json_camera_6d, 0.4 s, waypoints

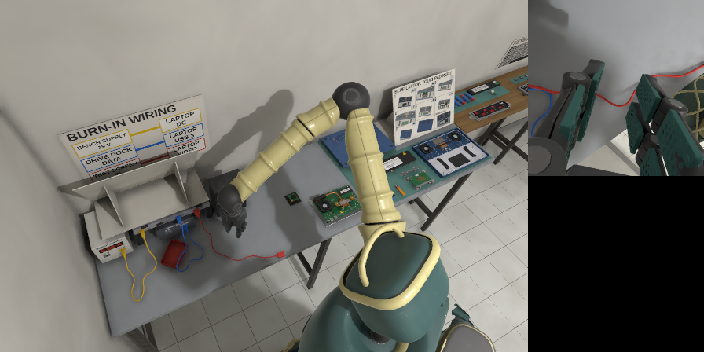R -107 197 1317, 0 55 84, 86 42 -28, 34. Base. Camera 1325, 3 -62 -79
{"arm": {"position": [-0.107, 0.197, 1.317], "rotation": [0.507, -0.723, 0.470, 0.862, 0.422, -0.281], "gripper": 0.034}, "base": [0.000, 0.000, 0.000]}

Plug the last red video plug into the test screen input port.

{"arm": {"position": [-0.024, 0.222, 1.313], "rotation": [0.897, -0.393, 0.200, 0.436, 0.722, -0.538], "gripper": 0.037}, "base": [0.000, 0.000, 0.000]}
